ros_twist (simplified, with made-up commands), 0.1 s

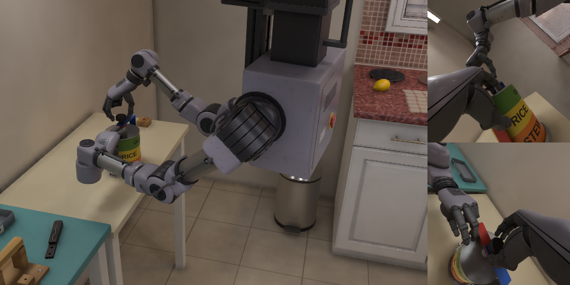R 665 -181 211, 1 -1 -100, 78 63 0, 41, tips 15 19 124, 23 74 125, 5 75 125, -11 40 65, -27 38 59. L 624 -116 132, 18 -78 -60, -14 58 -80, 60, tips 14 -9 125, 24 -84 125, 5 -85 125, -11 -40 66, -27 -37 60. Base. Camera -269 1056 932, 37 -80 -48, -90 -43 2

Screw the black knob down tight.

right_twist: {linear: {x: -0.005, y: -0.003, z: -0.001}, angular: {x: 0.01, y: 0.00, z: 1.96}}
right_gripper: {position: 0.036}
right_thumb: {thumb_x: 0.000, thumb_y: 0.024, thumb_z: 0.000}
right_index: {index_x: -0.001, index_y: -0.019, index_z: 0.000}
right_middle: {middle_x: 0.000, middle_y: -0.020, middle_z: 0.000}
right_ring: {ring_x: 0.000, ring_y: 0.000, ring_z: 0.000}
right_little: {little_x: 0.003, little_y: 0.001, little_z: 0.009}
left_twist: {linear: {x: 0.000, y: 0.000, z: 0.000}, angular: {x: 0.00, y: 0.00, z: 0.00}}
left_gripper: {position: 0.057}
left_thumb: {thumb_x: 0.000, thumb_y: 0.000, thumb_z: 0.000}
left_index: {index_x: 0.000, index_y: 0.000, index_z: 0.000}
left_middle: {middle_x: 0.000, middle_y: 0.000, middle_z: 0.000}
left_ring: {ring_x: 0.000, ring_y: 0.000, ring_z: 0.000}
left_little: {little_x: 0.000, little_y: 0.000, little_z: 0.000}
cmd_vel: {linear: {x: 0.000, y: 0.000}, angular: {z: 0.00}}
